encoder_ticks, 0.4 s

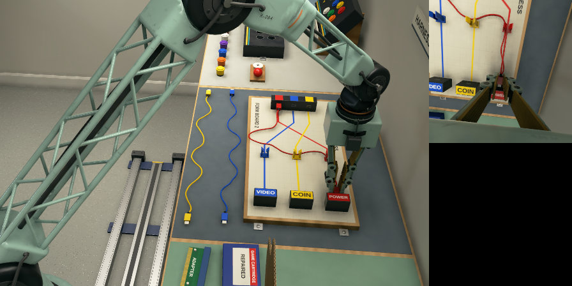R joints 59 39 92 0 49 -59, 456 -711 60, 0 0 -100, 0 -100 0, 14. Torso joints 17. Base. Camera -484 -444 978, 76 5 -65, 8 -100 1
2720,2491,3093,2048,2608,1377,14,17,0,0,2048

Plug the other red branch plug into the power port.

2730,2485,3106,2050,2600,1365,0,17,0,0,2049
